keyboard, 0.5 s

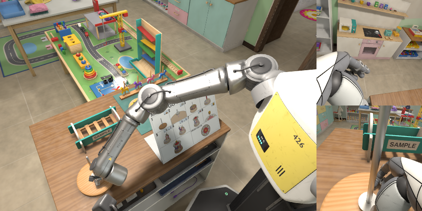R -279 976 436, -45 89 -14, -26 2 96, 33, tips 14 17 125, 16 86 124, 7 47 80, -10 43 71. L -136 450 106, -24 67 70, 78 -30 55, 104, tips 9 10 133, 25 -112 135, 7 -113 135, -11 -113 131. Base. Camera 1009, 2 73 68, 100 -3 0

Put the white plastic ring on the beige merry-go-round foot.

R> d22 r37 w6 z4 thumb 0 3 0 L> a1
